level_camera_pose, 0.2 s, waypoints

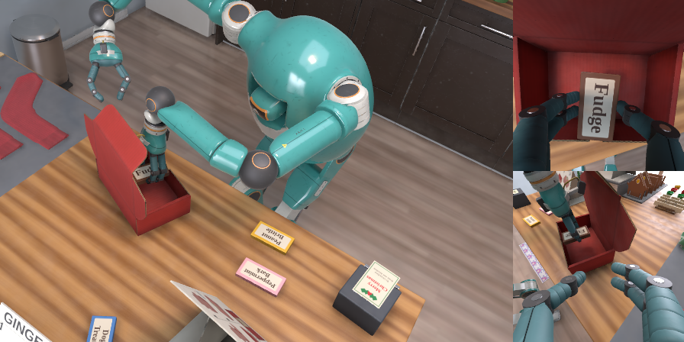R -306 938 1133, 19 65 -74, -97 -1 -25, 36, tips 0 -27 145, 12 26 146, -12 26 146. L -177 1037 948, -16 98 -10, -57 -1 82, 49, tips 0 33 145, 12 -33 147, -12 -34 146. Base. Camera 1128, 9 72 68, 99 -12 0
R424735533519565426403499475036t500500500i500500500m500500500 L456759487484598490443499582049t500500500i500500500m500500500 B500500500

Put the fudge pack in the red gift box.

L453766485485598491443499582034t500490498i500512498m500505499
